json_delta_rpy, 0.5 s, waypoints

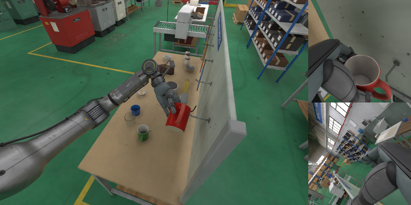R 693 85 804, 31 95 -5, 95 -32 -1, 114, tips 18 -13 147, 25 124 148, 5 125 149, -15 125 145, -33 123 122. L 661 348 460, -31 -95 -1, -55 17 82, 70, tips 18 -12 148, 24 -100 149, 4 -100 149, -15 -93 144, -33 -96 130. Camera 415 81 885, 32 63 -71, 89 -45 0

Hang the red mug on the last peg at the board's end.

{"right": {"position": {"x": -0.3, "y": -0.8, "z": -0.4}}, "left": {"position": {"x": 26.7, "y": -26.9, "z": -6.0}, "rotation": {"roll": 0.0, "pitch": 0.1, "yaw": 0.0}, "grip": 0.48, "thumb": {"thumb_x": 2.3, "thumb_y": -34.6, "thumb_z": -6.0}, "index": {"index_x": -0.2, "index_y": 21.3, "index_z": -2.7}, "middle": {"middle_x": 0.5, "middle_y": 12.5, "middle_z": -2.0}, "ring": {"ring_x": 0.3, "ring_y": 3.6, "ring_z": -0.5}, "little": {"little_x": 0.0, "little_y": 0.1, "little_z": 0.0}}}
